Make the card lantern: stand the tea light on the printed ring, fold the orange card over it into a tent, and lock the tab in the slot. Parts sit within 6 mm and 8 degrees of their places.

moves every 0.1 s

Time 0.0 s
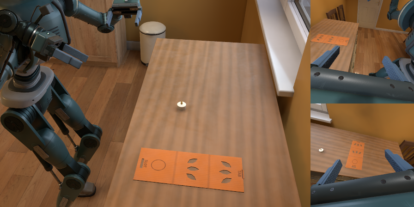C537 R447614453587547488507462408110e368645422 L462638568488532406402510516110e431676655

L500500500500500500462
L503503498501498501500
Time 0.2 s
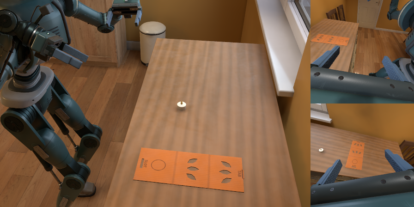C537 R447614453587547488507462408110e368645422 L462638568488532406402510516105e431676655

L508507495502496502500
L514512490505492503500
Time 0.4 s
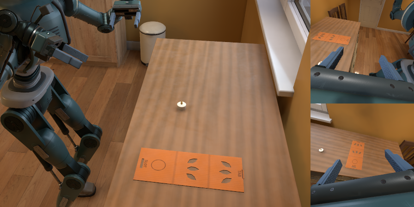C537 R447614453587547488507462408110e368645422 L464640566491533406401508512087e431676655

L520517486507488504500
L524521484508486505500
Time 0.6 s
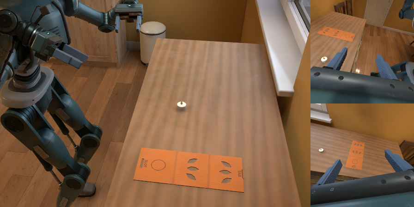C537 R447614453587547488507462408110e368645422 L469644563499538408400504503072e432675654

L526523484508485505500
L527523483509484505500
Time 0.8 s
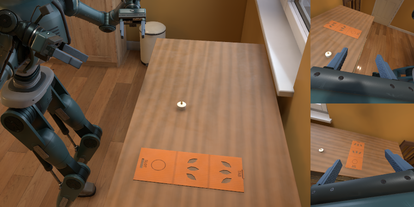C537 R447614453587547488507462408110e368645422 L474649560507544410400500492072e434674653

L526523483509484505500
L526523484509484505500
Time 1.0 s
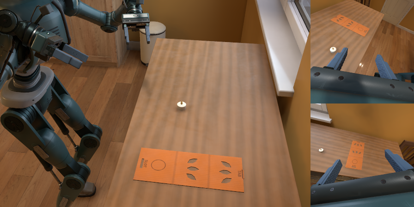C537 R447614453587547488507462408110e368645422 L480654556515550415402497481072e437674651

L526523484508484505500
L526522484508484506500
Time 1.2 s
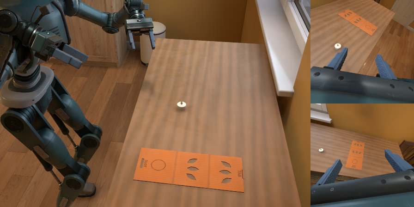C537 R447614453587547488507462408110e368645422 L486659552523556420405495469072e439673648

L525522484509484506500
L525523485509485505500
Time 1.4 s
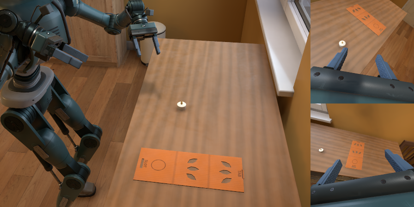C537 R447614453587547488507462408110e368645422 L491664549529562427410493458072e443673643

L525523485509485505500e513501473
L525523485509484505500
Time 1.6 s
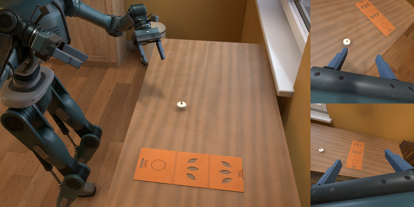C537 R447614453587547488507462408110e368645422 L496669546534568435415492448072e446673638

L524522485509484505500
L524523485509485505500
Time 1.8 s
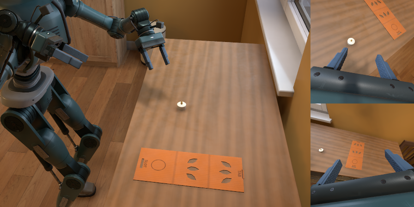C537 R447614453587547488507462408110e368645422 L502673543538573443422493438072e448672632

L524522485508485505500
L524522485508484505500
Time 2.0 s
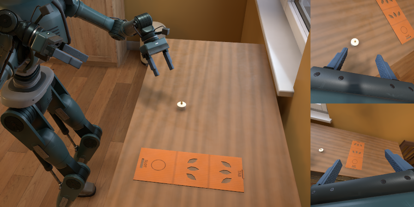C537 R447614453587547488507462408110e368645422 L507678539541578452430494429072e451671625

L524522486509484505500
L523521486509485505500
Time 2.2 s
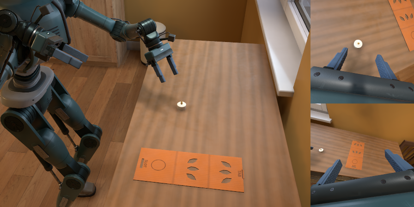C537 R447614453587547488507462408110e368645422 L512683536543582462439496421072e454670618

L521520487508486505500
L517517489506488504500
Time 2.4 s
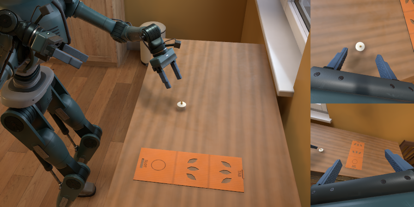C537 R447614453587547488507462408110e368645422 L516687534543586471447498415072e455667611

L513512492505491503500
L508507496503495502500
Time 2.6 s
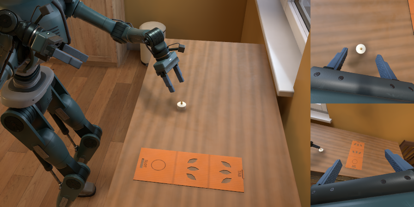C537 R447614453587547488507462408110e368645422 L519689532543587477452500412072e456665605

L503502498
hold
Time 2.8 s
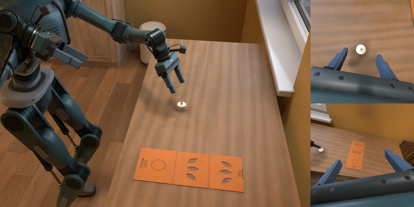C537 R447614453587547488507462408110e368645422 L519690532542588477453500412072e457665604

hold
hold
hold
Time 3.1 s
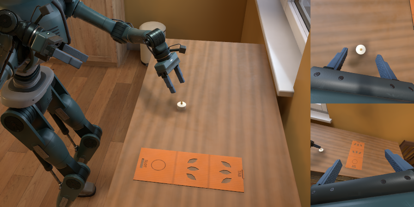C537 R447614453587547488507462408110e368645422 L519690532542588477452500412072e457665604

R502501500
R504504500501499501500
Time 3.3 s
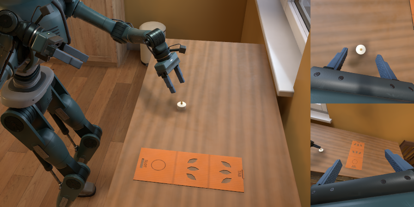C537 R448614453587547488508462408110e368645422 L519690532542588477452500412072e457665604

R506506501502498501500
R508509502502497502500e505506501
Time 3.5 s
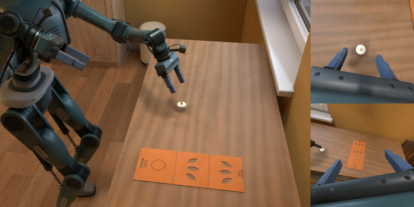C537 R449615453587548490510464407110e368646422 L519690532542588477452500412072e457665604

R511511502502496502500e505509501
R514514503502495502500e505510502
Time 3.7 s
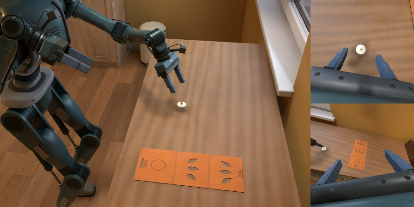C537 R451618454586550494513466407110e369647422 L519690532542588477452500412072e457665604

R516517504503494503500e505511502
R518519506504494503500e508510503
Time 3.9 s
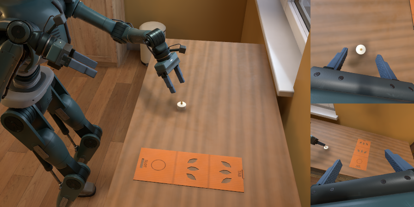C537 R455622455585552499518468407110e370649423 L519690532542588477452500412072e457665604

R520521508504493503500e510511504
R521524511504492503500e509512504
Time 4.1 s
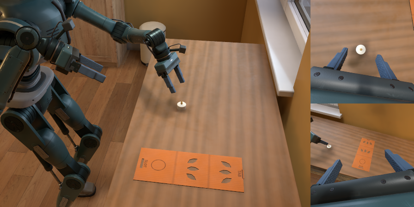C537 R459626456584554505523472407110e372652423 L519690532542588477452500412072e457665604

R522526513504491504500e510513504
R523529516504491504500e512513505
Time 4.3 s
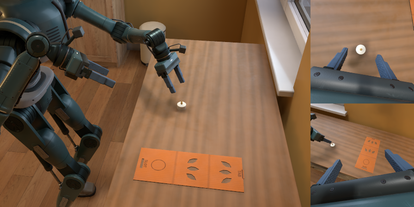C537 R464632459582556512530475408110e374654424 L519689532542588477452500412072e457665604

R524530520503490503500e513514505
R523531523503489503500e514515506
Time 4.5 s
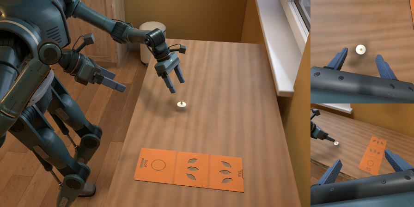C537 R469639463579558519537478410110e377657425 L519690532542588477452500412072e457665604

R522532526503489503500e515514506
R521533530503489503500e516513507
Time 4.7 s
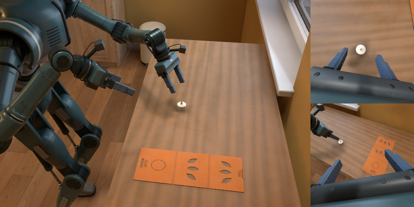C537 R474646469576559526545481413110e380660426 L519690532542588477452500412072e457665604

R519533533502488503500e517513507
R517532535501488502500e517511507
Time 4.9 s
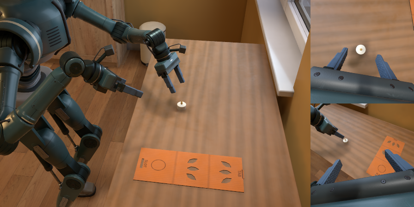C537 R478653476572560534553483417110e384662428 L519690532542588477452500412072e457665604

R515533537501488502500e516510507
R512532537500488502500e516509508
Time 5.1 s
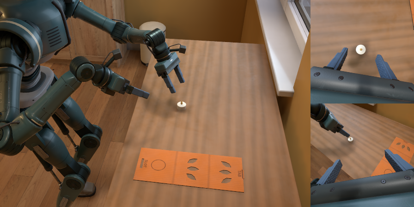C537 R481660484568561540560485421110e387665429 L519690532542588477452500412072e457665604

R509530537500488501500e516508508
R507529536500489501500e515507507
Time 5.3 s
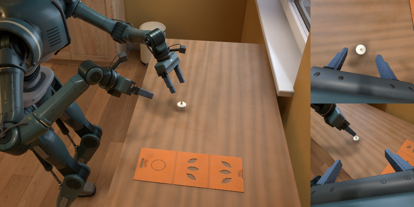C537 R483666491564562545566485427110e391666431 L519690532542588477452500412072e457665604

R505527534499489501500e514505506
R503524532499490501500e513504506
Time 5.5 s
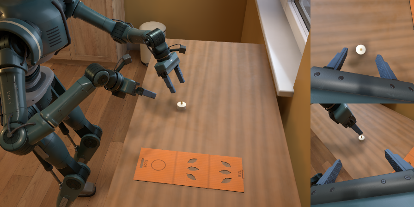C537 R484672498560563550572485432110e394668432 L519690532542588477452500412072e457665604

R500522529499491501500e512503505
R499519525499492500500e510503505
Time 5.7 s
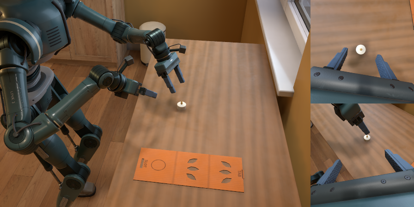C537 R484677504556563553576485437110e397668434 L519690532542588477452500412072e457665604

R499516521499493500500e509502504
R499513517499494500500e507501504
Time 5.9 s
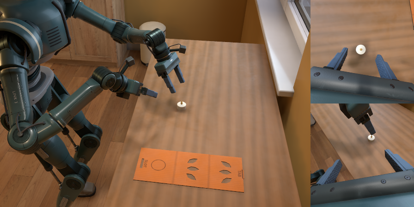C537 R484680509554564555579485441110e399669435 L519690532542588477452500412072e457665604

R498510513499496500500e506500503
R498507509499497500500e504500502
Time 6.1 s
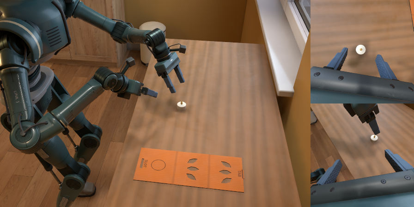C537 R484682511552564556581484443110e400669435 L519690532542588477452500412072e457665604

hold
R500501501
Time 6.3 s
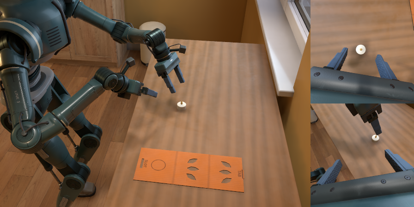C537 R484682512552564556581484444110e401669436 L519690532542588477452500412072e457665604

R500500500
hold
hold
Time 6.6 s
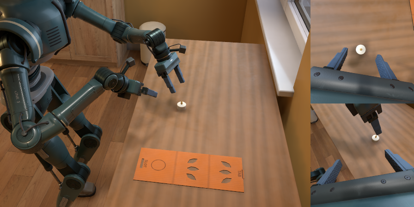C537 R484682512552564556581484444110e401669436 L519690532542588477452500412072e457665604

L502508499500500500486
L504517498e499502501
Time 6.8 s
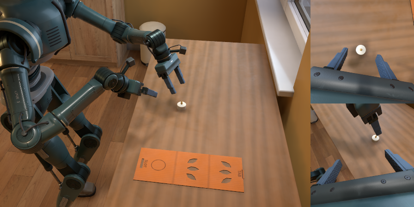C537 R484682512552564556581484444110e401669436 L520692531542588477452500412067e456665604

L506528496e499501501
L508534496500500499500
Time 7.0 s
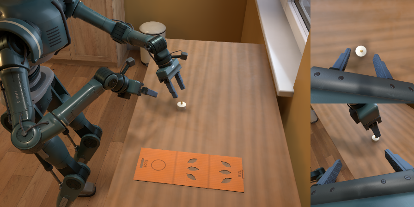C537 R484682512552564556581484444110e401669436 L521698531542588477452500412058e456665604

L507536496
L505534496
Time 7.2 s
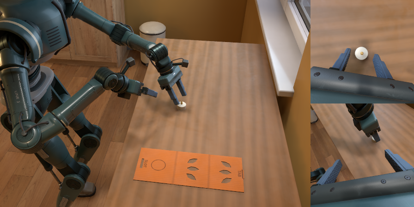C537 R484682512552564556581484444110e401669436 L522706530543587477452500412058e455667603

L504526497
L502518499
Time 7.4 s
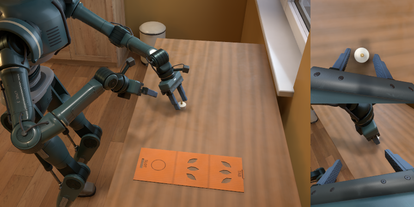C537 R484682512552564556581484444110e401669436 L523711529543587477452500412058e454668601

L501510500
hold
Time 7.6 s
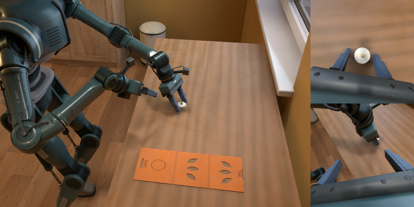C537 R484682512552564556581484444110e401669436 L523713529543587477452500412058e454669601

L500500500
hold
L500500500500500500475
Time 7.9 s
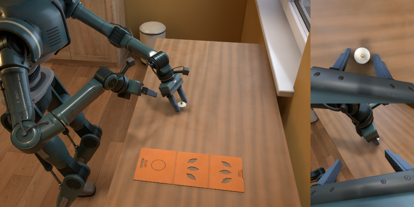C537 R484682512552564556581484444110e401669436 L523712529543587477452500412058e454669601

L500500500
hold
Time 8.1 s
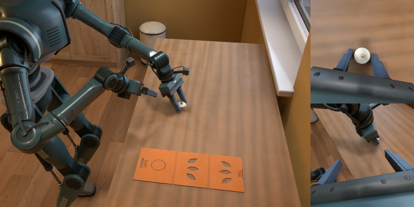C537 R484682512552564556581484444110e401669436 L523713529543587477452500412044e454669601

hold
L500500501
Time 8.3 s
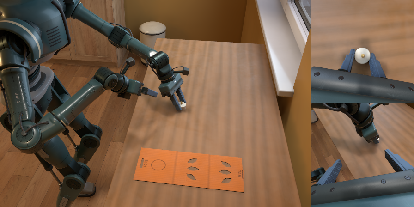C537 R484682512552564556581484444110e401669436 L523713529543587477452500412036e454669601

hold
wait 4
R500500501 L500498500
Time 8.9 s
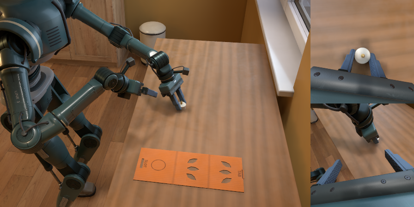C537 R484682512552564556581484444110e401669436 L523713529543587477452500412036e454669601

R500501507500497500500 L500490500
R500502514500494500500 L499481502500499500500
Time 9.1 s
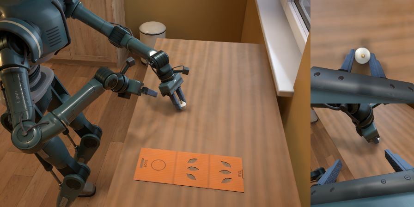C537 R484682513551564557582484445110e401669436 L523711529543587477452500412036e454669602

R501504523500491500500 L495477514500497500500
R501505531500488500500 L491478528500495500500
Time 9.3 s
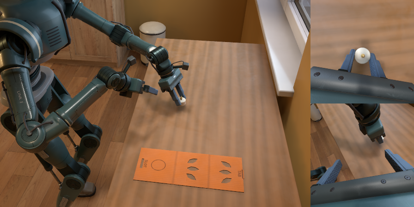C537 R484683517547564560585484450110e404671438 L522706531544587478454500411036e455668604

R501505537500486500500 L487486541500493500500
R501506539500485500500 L485494548500491501500
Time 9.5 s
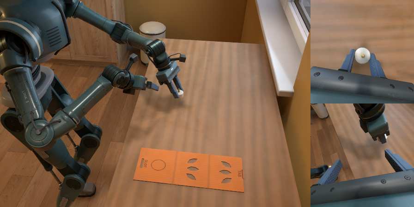C537 R484684525541564565590484459110e409673443 L520702540545587480458500409036e454669612

R501506539500485500500 L483499551500490501500
R500506539499485500500 L483500552500490501500
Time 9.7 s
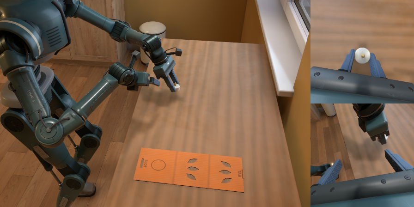C537 R485686533534564569594484469110e415674448 L516702550546587483465500406036e452671621

R500506539499485500500 L483500552500491500500
R500506539500484500500 L483500552500491500500e480508540
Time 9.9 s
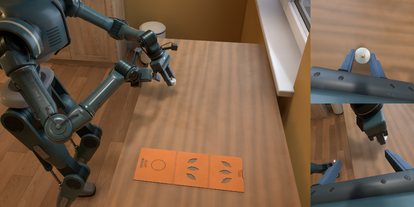C537 R485687541526565572597484480110e420675453 L513702561547587486471500404036e448673631

R501506539500484500500 L483500552501490501500
R500506538500485500500 L483500552501490501500
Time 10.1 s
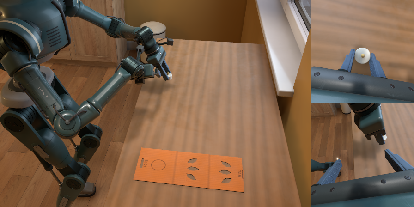C537 R485688550517564575598484491110e425676459 L509701572548587489478500402036e444674639

R500506538500485500500 L483499552500490500500
R500506537500485500500 L483499551500491500500
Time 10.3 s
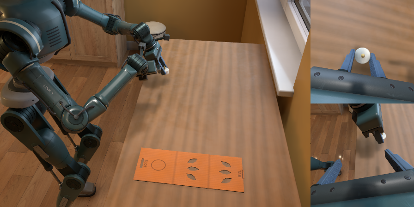C537 R485690558509564576599484502110e430675466 L506701583549587493485500401036e439674647

R501505534499486500500 L484499549500491500500
R501505530499488500500 L485500545500492501500
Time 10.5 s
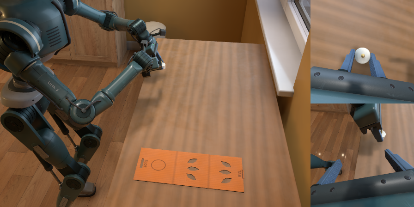C537 R485691566500564577598484513110e434674473 L502701594549587496492500400036e433672656

R500503523500491500500 L488500535500493501500
R500502515500494500500 L492499523501495500500
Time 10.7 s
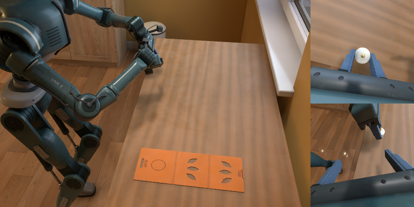C537 R485692571495564576597484520110e437673478 L499701602549587498497500400036e429671661

R500501507500497500500 L496499511
L499500504
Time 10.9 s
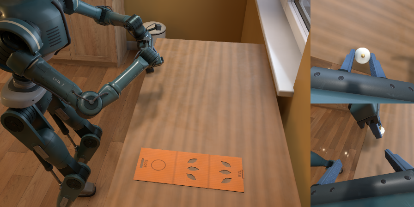C537 R485692573493564576596484523110e438673480 L498701605549587500499500400036e427670663

hold
hold
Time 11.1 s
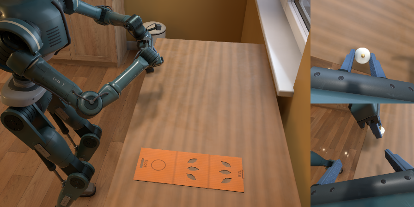C537 R485692573493564576596484523110e438673480 L498701605549587500499501400036e427670663

B501499498
B504496490
